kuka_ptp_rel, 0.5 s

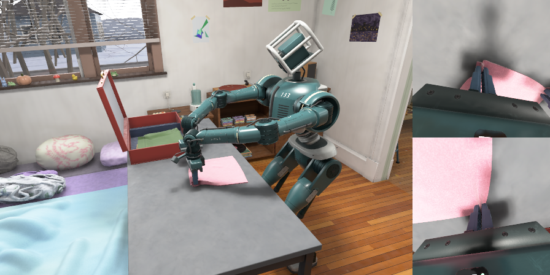R joints 88 3 -98 49 -87 83 -44, 580 -24 20, 0 -1 -100, 100 1 0, 5. L joints 89 19 -100 53 95 -81 -146, 608 160 20, 0 0 -100, 0 -100 0, 4. Torso joints 286. Base. Camera 807 1139 666, -24 -88 -40, -96 28 -5

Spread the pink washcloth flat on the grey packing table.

R: PTP_REL {A1 -0.11, A2 -0.47, A3 -1.26, A4 -0.83, A5 0.85, A6 -0.96, A7 -0.42}
R: GRIP(11.0)
L: PTP_REL {A1 0.17, A2 -0.16, A3 -1.85, A4 -0.31, A5 1.33, A6 1.31, A7 -0.19}
L: GRIP(19.2)
SET_torso({t1 1.4})
